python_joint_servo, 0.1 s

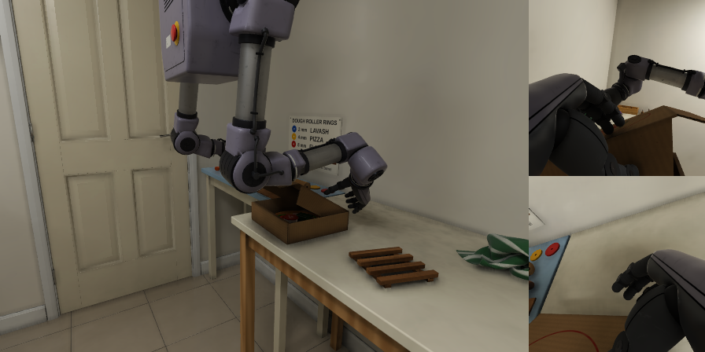R joints -9 -8 111 35 -74 25, 401 -69 113, -17 82 -55, 95 -2 -32, 79, tips 15 -1 125, 25 94 126, 5 94 125, -15 94 121, -38 93 107. L joints -9 19 94 108 -89 -52, 281 121 133, -42 -79 -45, -53 62 -58, 45, tips 15 -17 124, 23 -77 125, 5 -77 125, -13 -77 121, -34 -77 110. Torso joints 571. Base. Camera -250 -736 370, 48 85 -22, 87 -49 2
right.servo_j([-0.160, -0.133, 1.935, 0.619, -1.299, 0.428])
right.gripper.move(0.079)
right.move_thumb(0.015, -0.001, 0.125)
right.move_index(0.025, 0.094, 0.126)
right.move_middle(0.005, 0.094, 0.125)
right.move_ring(-0.015, 0.094, 0.121)
right.move_little(-0.038, 0.093, 0.107)
left.servo_j([-0.160, 0.335, 1.649, 1.893, -1.559, -0.908])
left.gripper.move(0.045)
left.move_thumb(0.015, -0.017, 0.124)
left.move_index(0.023, -0.077, 0.125)
left.move_middle(0.005, -0.077, 0.125)
left.move_ring(-0.013, -0.077, 0.121)
left.move_little(-0.034, -0.077, 0.110)
torso.move(0.571)
base.move(0.000, 0.000, 0.000)

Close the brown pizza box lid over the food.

right.servo_j([-0.171, -0.125, 1.904, 0.627, -1.271, 0.437])
right.gripper.move(0.081)
right.move_middle(0.005, 0.095, 0.125)
right.move_little(-0.037, 0.094, 0.108)
left.move_index(0.023, -0.076, 0.125)
left.move_ring(-0.013, -0.076, 0.121)
left.move_little(-0.034, -0.077, 0.109)
